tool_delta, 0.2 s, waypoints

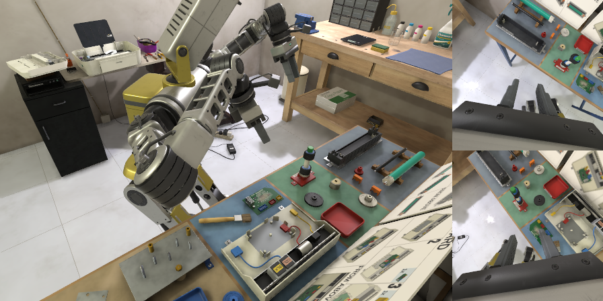R 101 423 615, 46 88 9, 20 0 -98, 46. L 241 395 922, 40 88 -25, -53 0 -85, 36. Base. Camera 1503, 1 62 78, 100 -1 0

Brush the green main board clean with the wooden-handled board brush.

R499500499 L499501500 B505499433
